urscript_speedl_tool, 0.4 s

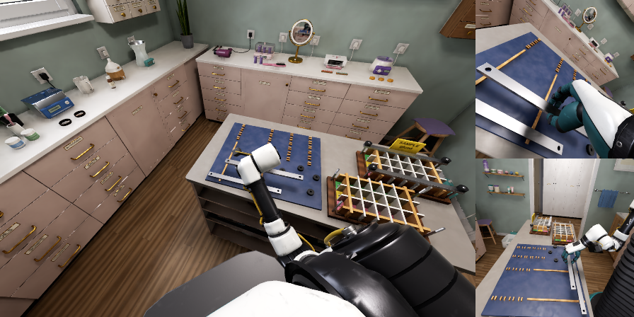R 105 576 460, 1 100 4, 29 -4 96, 18, tips 16 32 124, 23 65 125, 7 65 125, -10 42 56, -22 42 51. Base. Head -26 48. Camera 674, 0 75 67, 100 0 0

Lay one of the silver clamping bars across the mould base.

speedl(in_tool([0.000, 0.001, -0.059, 0.01, -0.02, 0.00]), a=5)
rq_move(247)
set_thumb([0.000, 0.000, 0.000])
set_index([0.000, 0.000, 0.000])
set_middle([0.000, 0.000, 0.000])
set_ring([0.000, 0.000, 0.000])
set_little([0.000, 0.000, 0.000])
set_base([0.000, 0.000, 0.000])
set_head([0.00, 0.00])
